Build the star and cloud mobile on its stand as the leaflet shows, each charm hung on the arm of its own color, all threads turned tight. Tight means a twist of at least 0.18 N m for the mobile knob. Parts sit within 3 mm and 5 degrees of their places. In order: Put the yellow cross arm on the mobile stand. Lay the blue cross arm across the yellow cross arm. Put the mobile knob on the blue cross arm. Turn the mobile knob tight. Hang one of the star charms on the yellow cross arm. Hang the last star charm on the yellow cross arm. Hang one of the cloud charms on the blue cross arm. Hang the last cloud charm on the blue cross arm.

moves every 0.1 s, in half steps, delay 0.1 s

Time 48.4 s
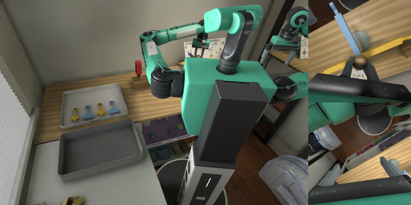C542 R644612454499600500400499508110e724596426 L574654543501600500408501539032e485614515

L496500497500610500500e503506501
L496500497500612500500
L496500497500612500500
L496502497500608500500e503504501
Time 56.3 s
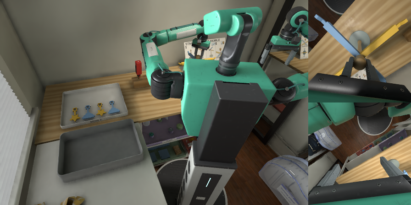C542 R645612454499600500400499508110e723597427 L574654543501600501424500565032e485615515

L496500497498610501500e503506501
L496500497500610500500
L496500497499610498500
L496500497499610498500e500504500
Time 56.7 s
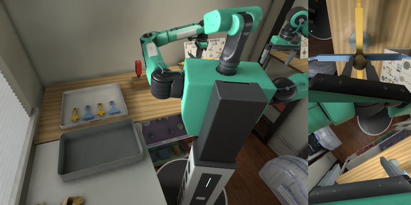C542 R644612454499600500400499508110e724597427 L574654543501600501497499600032e486616515

L496500497500610500500
L496502497498610501500
L496502497498610501500e503506501
L496502497500610500500
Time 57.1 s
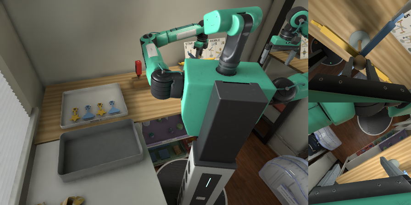C542 R644612454499600500400499508110e724597427 L574654543501600500572499569032e486617515

L496502497500608500500
L496502497500610500500e503504501
L496502497500612500500
L496502497500610500500
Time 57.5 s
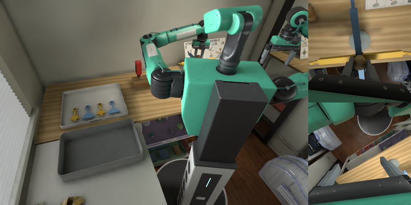C542 R644612454499600500400499508110e724596427 L574654543501600500600499493032e486618515

L496502497500610500500
L497502499500610500500e502500499
L497502499500602500500
L496502497500562500500
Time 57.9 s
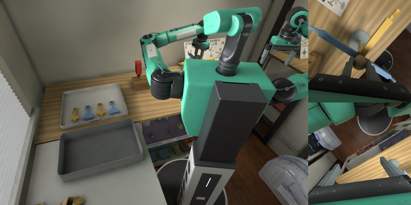C542 R644613454500600500400500508110e724597427 L574654543501600500562500422032e486618515

L496502497500522500500
hold
hold
L496498497500500500500
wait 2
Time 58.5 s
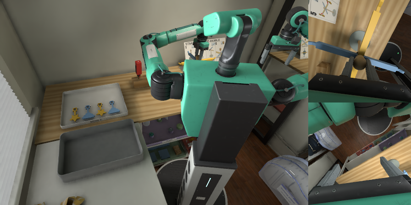C542 R644612454499600500400499508110e723598427 L574654543501600500546500411032e486618515

hold
L496500497500498500512
L496502497500496500500
L499500498500492500500
L499498498500482500500
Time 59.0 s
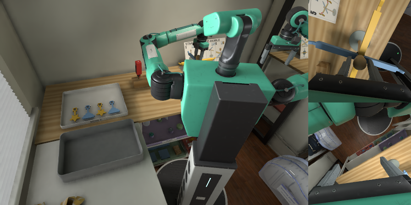C542 R644612454499600500400499508110e723598427 L574654543501600500547500412044e486618515

L499498498500448500500
L498498496500412500500
L498498496500396500500e503498501
L497498499500392500500
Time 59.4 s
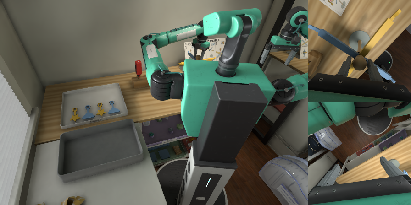C542 R644612454499600500400499508110e723598427 L574654543501600500577499436044e486619515

L497498499500392500500e502492499
L496500497500392500500
L497496499501392502500
L499496498500392500500
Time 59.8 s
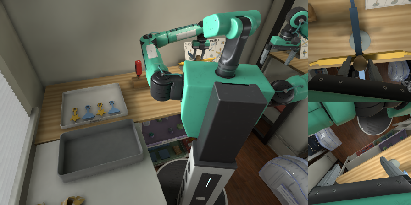C542 R644613454499600500400499509110e723599427 L574655543501600500599499513044e486618515

L498498496500392500500e500494500
L496498497500392500500
L499498498500392500500
L499500498500392500500
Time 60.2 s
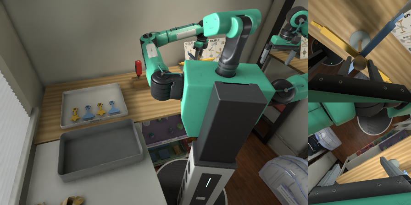C542 R644612454500600500400500508110e723598427 L574654543501600500557499582044e486616515

L499498498501390502500e504492500
L496498497501390502500
L496498497500392500500
L496498497500392500500
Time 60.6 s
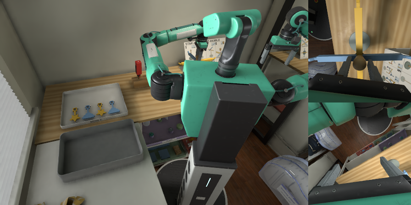C542 R644612454499600500400499508110e723598427 L574654543500600500478500597044e486616515

L497498499500392500500e500494500
L499498498500392500500
L498498496502392499500
L498498496502392499500e499490498
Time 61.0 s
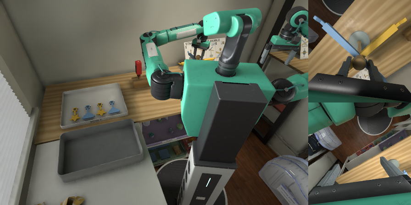C542 R644612454500600500400500508110e723597427 L574654543501600500413501549044e486615515

L497496499500392500500
L497496499500392500500
L498498496500392500500
L498498496500392500500e500494500
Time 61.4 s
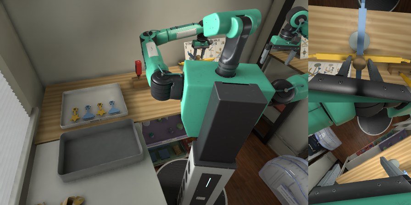C542 R644612454499600500400499509110e723598427 L574654543501600500405501470044e485613515

L496498497500390500500
L497498499500398500500
L499500498500438500500
hold
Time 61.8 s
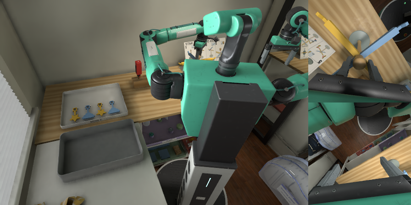C542 R644612454500600500400500508110e723597427 L574654543501600500456500410044e485612515

hold
L496498497502500499500
hold
hold
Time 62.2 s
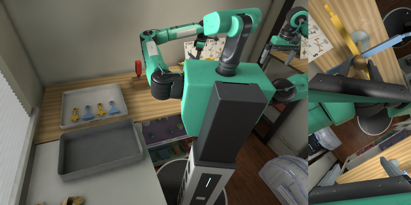C542 R644612454499600500400499508110e723597427 L574654543501600500465500406044e485612515

L499498498500500500482
hold
hold
hold
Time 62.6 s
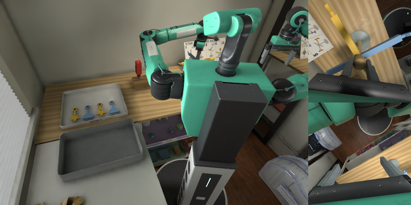C542 R644612454500600500400500508110e723597427 L574654543501600500465500406032e485612515

L496498497500508500491e502494499
L496498497500548500500e502496499
L498498496500588500500
L498498496500606500500
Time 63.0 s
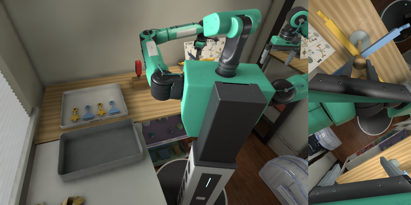C542 R645612454499600500400499509110e723598427 L574654543501600500443501418032e485611515

L498500496500610500500
L498500496500608500500e503504501
L498500496500610500500
L496500497498610501500
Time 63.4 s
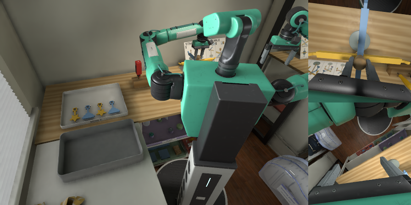C542 R644612454499600500400499508110e723598427 L574654543501600501401501486032e485613515

L496500497498610501500
L496500497500612500500e503504501
L496500497500610500500
L496500497500608500500
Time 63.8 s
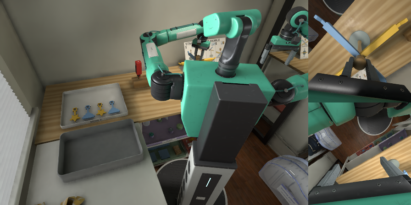C542 R644612454499600500400499509110e723598427 L574654543501600500424500565032e485614515

L496500497500610500500
L496500497500610500500e503502501
L496500497500610500500
L496500497498610501500
